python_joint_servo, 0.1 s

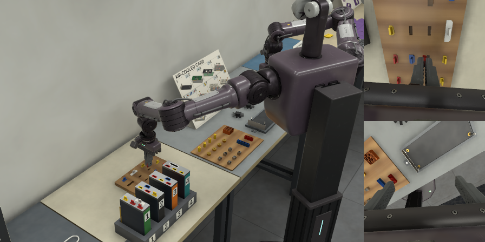R joints 112 36 -115 104 -74 14 156, 476 -158 238, 0 0 -100, 0 -100 0, 110. L joints 3 81 -24 88 -69 -9 22, 364 526 64, 0 1 -100, 91 41 0, 3. Torso joints 846. Base. Camera -1050 1032 1221, 77 -36 -53, -42 -91 0
right.servo_j([1.948, 0.630, -2.010, 1.815, -1.295, 0.242, 2.722])
right.gripper.move(0.110)
left.servo_j([0.056, 1.411, -0.413, 1.528, -1.203, -0.153, 0.388])
left.gripper.move(0.003)
torso.move(0.846)
base.move(0.000, 0.000, 0.000)

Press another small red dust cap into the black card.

right.servo_j([1.950, 0.631, -2.009, 1.814, -1.296, 0.244, 2.721])
left.servo_j([-0.045, 1.714, -0.528, 1.696, -0.985, 0.066, 0.351])
left.gripper.move(0.000)
torso.move(0.845)
